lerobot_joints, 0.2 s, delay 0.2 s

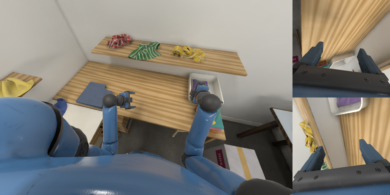R joints -7 11 140 -5 -97 -86, 550 -180 1131, 81 0 -59, -59 1 -81, 90. L joints 12 -7 139 24 -96 -82, 463 207 1005, 60 -29 -75, 80 26 55, 89. Torso joints 690. Base. Camera 100 18 1606, 56 14 -82, 24 -97 0
{"right_j1.pos": -6.9, "right_j2.pos": 10.6, "right_j3.pos": 139.9, "right_j4.pos": -5.4, "right_j5.pos": -96.6, "right_j6.pos": -86.2, "right_grip.pos": 96, "left_j1.pos": 12.4, "left_j2.pos": -7.1, "left_j3.pos": 138.5, "left_j4.pos": 24.2, "left_j5.pos": -95.7, "left_j6.pos": -82.5, "left_grip.pos": 95, "t1.pos": 690.4, "forward.pos": 0.0, "left.pos": 0.0, "turn_left.pos": 0.0}

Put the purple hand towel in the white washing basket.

{"done": true}
